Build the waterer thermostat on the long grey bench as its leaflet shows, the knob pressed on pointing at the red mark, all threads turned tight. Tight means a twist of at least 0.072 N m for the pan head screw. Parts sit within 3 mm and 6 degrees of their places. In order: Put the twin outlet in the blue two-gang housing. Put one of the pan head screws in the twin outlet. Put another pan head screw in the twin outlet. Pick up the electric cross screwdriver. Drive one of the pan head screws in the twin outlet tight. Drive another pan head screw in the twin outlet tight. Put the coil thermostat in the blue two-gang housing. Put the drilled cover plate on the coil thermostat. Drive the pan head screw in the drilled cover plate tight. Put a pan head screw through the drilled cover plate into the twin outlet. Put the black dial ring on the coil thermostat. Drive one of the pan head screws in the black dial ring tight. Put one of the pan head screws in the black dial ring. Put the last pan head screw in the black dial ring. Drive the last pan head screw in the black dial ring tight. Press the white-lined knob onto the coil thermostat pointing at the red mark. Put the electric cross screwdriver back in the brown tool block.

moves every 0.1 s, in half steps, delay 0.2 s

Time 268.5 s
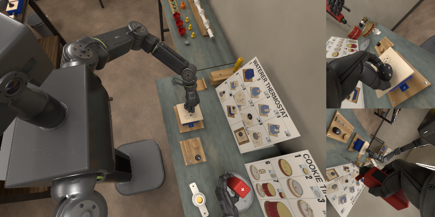C566 R556668252566526570427500569036t520511604i517561606m502558606r490556602l476583588e489621170 L527711347502600504481496598049t513492605i520430605m505430605r492466550l484468548e464637399

hold
hold
L496500501
hold
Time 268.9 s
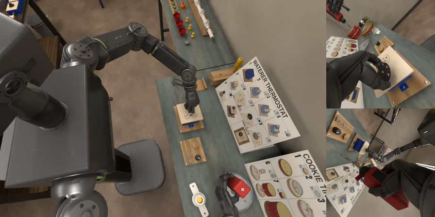C566 R556668252566526570427500569036t520511604i517561606m502558606r490556602l476583588e489621170 L527713347502600504480496598049t513491605i519430605m505430605r492466550l484468548e464637399

hold
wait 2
L496500499
hold
hold
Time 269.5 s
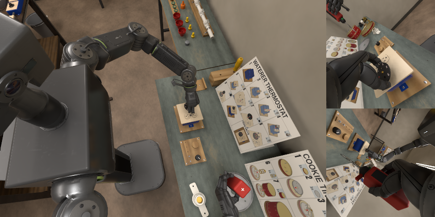C566 R556668252566526570427500569036t520511604i517561606m502558606r490556602l476583588e489621170 L527713347502600504480496598049t513491605i519430605m505430605r492466550l484468548e464637399

hold
L496498501502500494500
L496498501504500489500
L494498500505500483500
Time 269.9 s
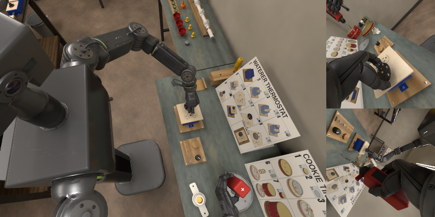C566 R556668252566526570427500569036t520511604i517561606m502558606r490556602l476583588e489621170 L527713347502600504480496598049t513491605i519430605m505430605r492466550l484468548e464638399

L494500500506498481500
L494500500506498481500
L494500500504500480500
L494500500504500480500e489492509
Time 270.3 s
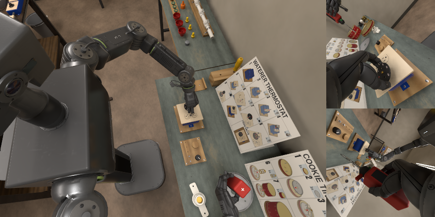C566 R556668252566526570427500569036t520511604i517561606m502558606r490556602l476583588e489621170 L527713347510599507480495598049t513491605i519430605m505430605r492466550l484468548e462637400

L494500500504500482500
L494500498504498487500
L494502498503498490500
L496504499502496494500
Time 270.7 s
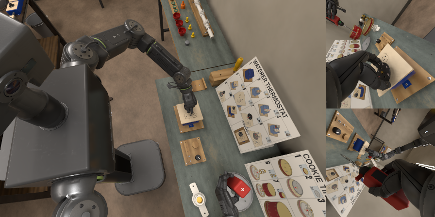C566 R556668252566526570427500569036t520511604i517561606m502558606r490556602l476583588e489621170 L527713347520598509479495598049t513491605i519430605m505430605r492466550l484468548e460636402

L496506501
L496506501
L496506501500498500500
hold
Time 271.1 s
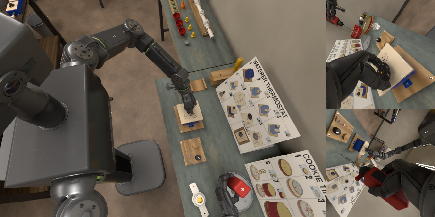C566 R556668252566526570427500569036t520511604i517561606m502558606r490556602l476583588e489621170 L527714347524597511477495597049t512491605i519430605m505430605r492466550l484468548e459636402

Ll500501501
hold
hold
Lt501497500i500501500m500501500
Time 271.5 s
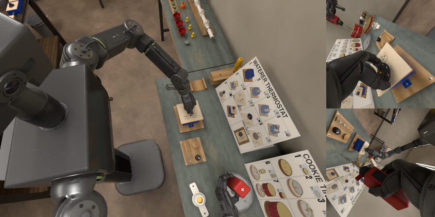C566 R556668252566526570427500569036t520511604i517561606m502558606r490556602l476583588e489621170 L527714347524596511476495597049t512491605i519430605m505430605r492466550l483469548e459636402

Lt501500500i500499500m500501500l500499499
Lt500501500m500499500
Lt500502500i500498500m500498500
Lt500502500i500497500m500497500
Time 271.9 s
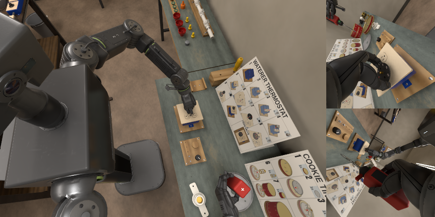C566 R556668252566526570427500569036t520511604i517561606m502558606r490556602l476583588e489621170 L527715347524597511476495597049t512492605i519430605m505430605r492466550l483469549e459636402

Lt500503500i500496500m500497500
Lt500504500i501492500m500496500r500500502l500500501
Li501491500
Li501492500r499499504l500499502
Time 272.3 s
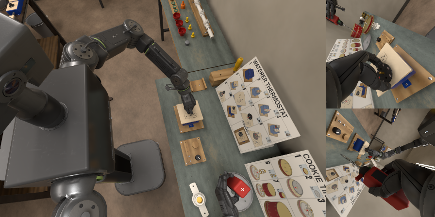C566 R556668252566526570427500569036t520511604i517561606m502558606r490556602l476583588e489621170 L526715347524597511476495597054t512495605i519429605m505426605r492466550l483469548e459636402

Lt501501500i501493500r499500503
L500498500m501499500r500499503
L498492499r500500502
L498484499
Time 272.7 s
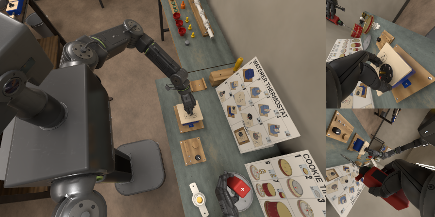C566 R556668252566526570427500569036t520511604i517561606m502558606r490556602l476583588e489621170 L526714347524597511476495597060t512498605i519425606m505424605r491466553l482468550e458636402

L498472499499500504500
L499460502494498511500
L501450503486498523500i500503500
L501450503483498526500i500504500
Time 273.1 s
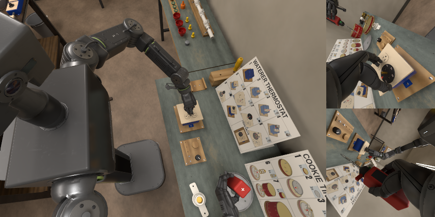C566 R556668252566526570427500569036t520511604i517561606m502558606r490556602l476583588e489621170 L526713347523597511476495597063t513498605i520420605m506423605r492466555l482468550e458636403

L501458503484500524500
L502470501488500517500
hold
hold
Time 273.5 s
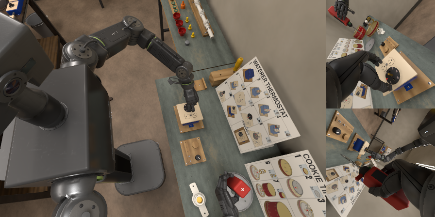C566 R556668252566526570427500569036t520511604i517561606m502558606r490556602l476583588e489621170 L527705347510599503476499597062t513498605i520423605m506423605r492466555l482468550e460633403

hold
hold
L497498501
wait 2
Lm500501500
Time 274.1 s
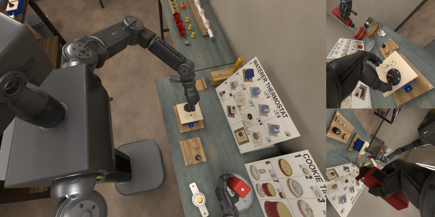C566 R556668252566526570427500569036t520511604i517561606m502558606r490556602l476583588e489621170 L527704347507600501476500597062t513498605i520423605m506423605r492466555l482468550e460633403

Lt500503500i498497501m499511497
Lt500508500i496492500m498529485
Lt500511499i494490499m499535469
Lt500510498i494492498m501528461
hold
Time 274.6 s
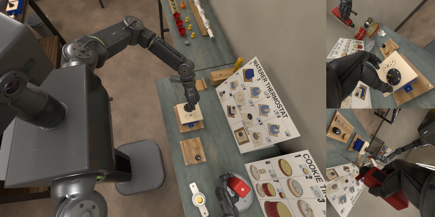C566 R556668252566526570427500569036t520511604i517561606m502558606r490556602l476583588e489621170 L527704347507600501476500597060t513503605i518417606m504443597r492466555l482468550e460633403

hold
Lt500501500
Lm500500499
hold
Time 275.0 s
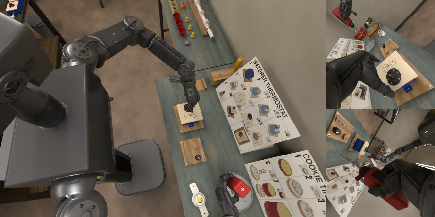C566 R556668252566526570427500569036t520511604i517561606m502558606r490556602l476583588e489621170 L527704347507600501476500597060t513511603i513412604m505464563r492466555l482468550e460633403

L497498495500498500500t500491500i500505501
L496498486498494499500t500488497i500511497
L495498469494484498500t500488494i500512493
L496500448491472495500t500488488i500510489
L495500429489464494500t500488489i500509488
L495500417487458494500t501488493i501510493
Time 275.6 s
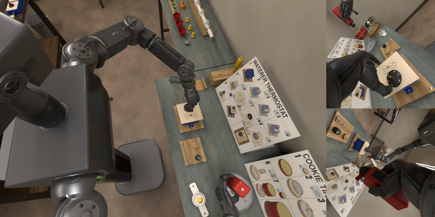C566 R556668252566526570427500569036t520511604i517561606m502558606r490556602l476583588e489621170 L527703345507600501473501596043t513499601i513424603m505464562r492466555l482468550e460633403

L495498410485456493500t501490497i501510497
L494498406483454493500t501489499i501509499
L494496406482454492500t500494500i500501500
L494498406482454492500t500499499i501502499m500500499l500499499
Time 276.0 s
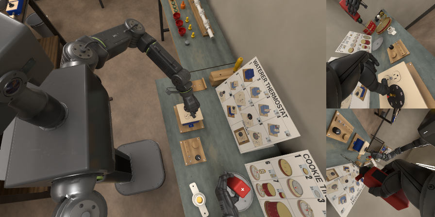C566 R556668252566526570427500569036t520511604i517561606m502558606r490556602l476583588e489621170 L527704333510599497453507588023t514485591i513435592m505464562r492466555l482468550e461636402

L494504408486456491500t499505500i500503500m500499500l500499500
L496516406493462496500t500501500i500505500m500499500
L498536403503472499500t500498500i500505500m500500501l500500501
L499554397511482504500t501496500
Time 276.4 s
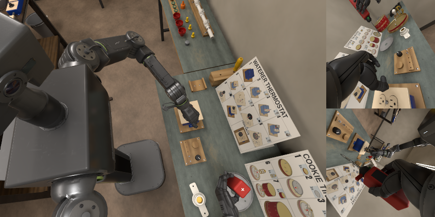C566 R556668252566526570427500569036t520511604i517561606m502558606r490556602l476583588e489621170 L526704317515599491434516573017t514481590i514440591m505463562r492466555l482467549e458648395

L498570394517490507500t501496500
L497576392520496509500t500499499i500502499m500500499e540556383
L496580394522498509500t500497499i501504499m500500498r500500499l500500498
L497578398522500509500t500499500i500500501m500500499r500501501l501500500
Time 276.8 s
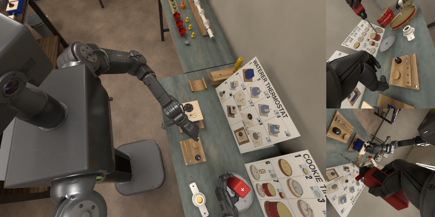C566 R556668252566526570427500569036t520511604i517561606m502558606r490556602l476583588e489621170 L526710304515599495425515565013t514480591i514444592m505463563r491466555l482467550e460662380

L495570418518500508500t500499500i500502500r500501500
L496558448i499498501m500500501r500500501l500500501
L495542475i500499500
L496528492
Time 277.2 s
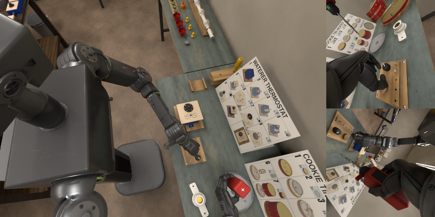C566 R556668252566526570427500569036t520511604i517561606m502558606r490556602l476583588e489621170 L526724286509599507424502565010t514477590i515446592m505463561r492466555l482467550e465668361

L496518501
hold
hold
hold
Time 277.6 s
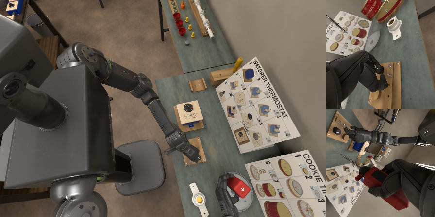C566 R556668252566526570427500569036t520511604i517561606m502558606r490556602l476583588e489621170 L526730282508599510424500565010t514477590i515445592m505463562r492466556l482467550e465670356

hold
hold
hold
L497502501
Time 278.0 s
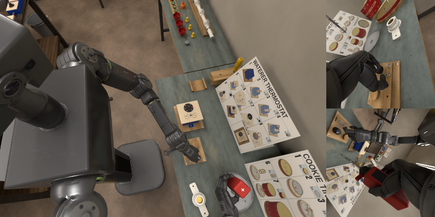C566 R556668252566526570427500569036t520511604i517561606m502558606r490556602l476583588e489621170 L526730282508599510424500565010t514477590i515445592m505463562r492466556l482467550e465670356

L497508501
L497514501
L499520502
L499520502498498499500
L497518501
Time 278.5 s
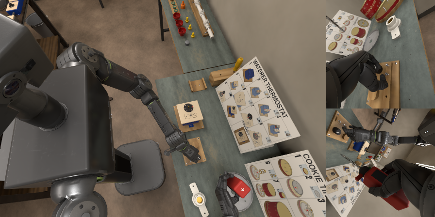C566 R556668252566526570427500569036t520511604i517561606m502558606r490556602l476583588e489621170 L526732282508599510424500565010t514477590i515445592m505463562r492466556l482467550e465670355

L497514501
L497512501
L497508501
hold
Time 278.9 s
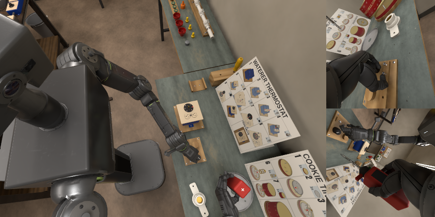C566 R556668252566526570427500569036t520511604i517561606m502558606r490556602l476583588e489621170 L526735282508599509424500564010t514477590i515445592m505463562r492466556l482467550e465671354

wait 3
Lt500496500i500505500
hold
Li500505500
Lt501497500i501505500
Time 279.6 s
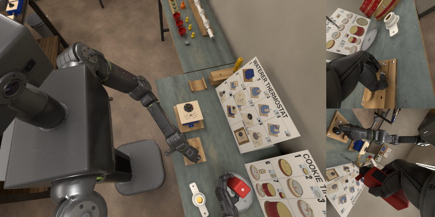C566 R556668252566526570427500569036t520511604i517561606m502558606r490556602l476583588e489621170 L526736282508599509423500564009t514476590i515446592m505463562r492466556l482467550e464671354

Li501505500
Lt500498500i500505500
Lt500497500i501505499
Lt500497500i501504499
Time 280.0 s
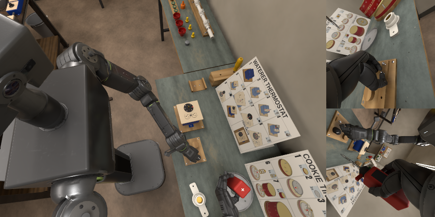C566 R556668252566526570427500569036t520511604i517561606m502558606r490556602l476583588e489621170 L526736282508599509423500564002t515472590i516452592m505463562r492466556l482467550e464671354

Lt500499499i500502498
Lt500497498i500504497m500500498r500500498l501500498
Lt501496497i501505497m500500497
Lt501494498r500500497
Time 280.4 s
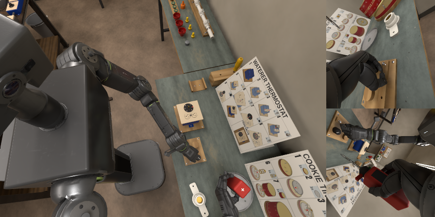C566 R556668252566526570427500569036t520511604i517561606m502558606r490556602l476583588e489621170 L526736282508599509423500564000t515472591i516454592m505463562r492466556l482467550e464671354

Lt501495498m500500497l501500498
Lt500497499i500503499m500500497r500500498
Lr500500498l500500498
hold
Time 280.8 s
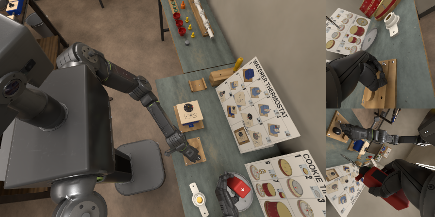C566 R556668252566526570427500569036t520511604i517561606m502558606r490556602l476583588e489621170 L526736282508599509423500564000t515472590i516455592m505463559r492466553l483467548e464671354

Lr500499499l500499499
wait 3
Ll500501501
hold
hold
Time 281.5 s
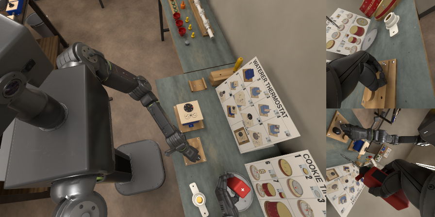C566 R556668252566526570427500569036t520511604i517561606m502558606r490556602l476583588e489621170 L526736282508599509423500564000t515472590i516455592m506463557r492465551l482466546e464671354

Ll501501501
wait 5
L497496501
L497494501
L497490501
L497488501
L497486501
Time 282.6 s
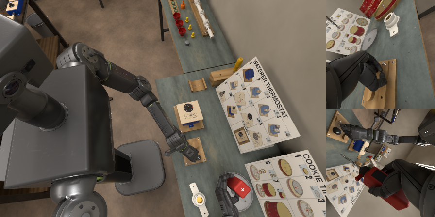C566 R556668252566526570427500569036t520511604i517561606m502558606r490556602l476583588e489621170 L526736282508599509423500564000t515472590i516455592m506463557r492465551l483468547e464671354

L497484503
L497482503
L497478501
L497480501
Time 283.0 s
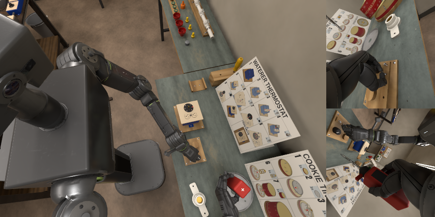C566 R556668252566526570427500569036t520511604i517561606m502558606r490556602l476583588e489621170 L526734282508599509423500564000t515472590i516455592m506463557r492465551l483468547e464671354

L497480501
hold
hold
hold
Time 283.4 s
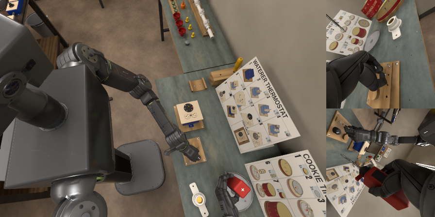C566 R556668252566526570427500569036t520511604i517561606m502558606r490556602l476583588e489621170 L526731282508599509423500564000t515472590i516455592m506463557r492465551l483468547e465671355

hold
hold
L497494501
L497488501
L497476501e512492508
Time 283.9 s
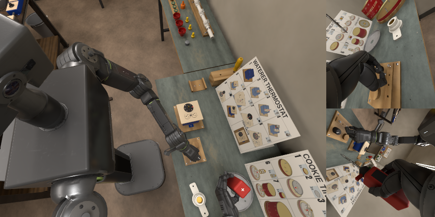C566 R556668252566526570427500569036t520511604i517561606m502558606r490556602l476583588e489621170 L526730282508599509423500564000t515472590i516455592m506463557r492465551l483468547e465670356

L498468506
L498464518500498500500
L500462534499496502500
L499464550499494502500
